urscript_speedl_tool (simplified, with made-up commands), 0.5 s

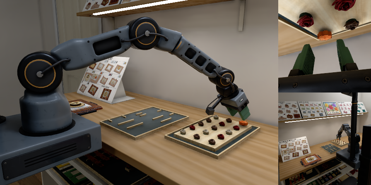R 396 287 865, 53 82 22, -39 0 92, 46. Base. Camera 1165, 0 22 97, 100 1 0

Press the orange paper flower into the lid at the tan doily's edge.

speedl(in_tool([-0.014, -0.001, 0.025, 0.08, 0.00, 0.11]), a=5)
rq_move(131)
set_base([0.000, 0.000, 0.000])
